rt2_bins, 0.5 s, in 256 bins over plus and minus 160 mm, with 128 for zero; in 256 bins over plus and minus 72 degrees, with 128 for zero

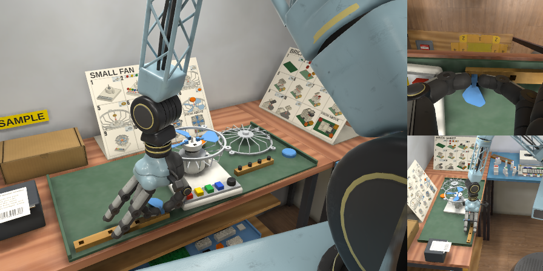R 566 132 25, 0 1 -100, -20 98 1, 10, tips 0 -18 158, 30 121 160, 0 15 160, -30 125 157. Camera -49 235 566, 84 -29 -46, -32 -95 1

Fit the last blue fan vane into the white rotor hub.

0 128 128 128 128 128 128 255 128 128 126 128 121 134 128 125 126 128 122 133
